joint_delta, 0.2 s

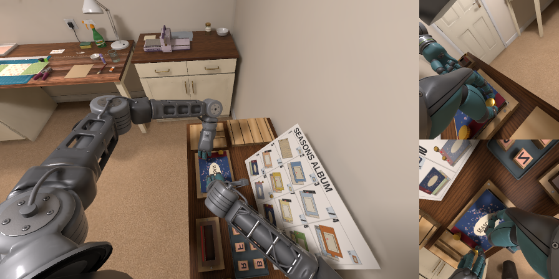R joints 63 2 -95 97 37 -59 -137, 408 254 79, 47 84 -26, -11 -23 -97, 0, tips 33 78 94, 29 110 121, 5 40 64, -10 37 58. L joints 66 58 -84 80 112 -94 -125, 451 357 29, 0 -1 -100, 80 60 0, 14, tips 19 -34 123, 25 -63 126, 5 -62 125, -10 -40 63. Torso joints 436. Base. Head 48 55. Camera 209 54 686, 39 43 -82, 74 -67 0

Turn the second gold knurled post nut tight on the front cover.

R496501497497498505501500t500500500i501515492m500500500r500500500 L532453463495422417345486t497478491i497516494m500512495r500500498 B500500500
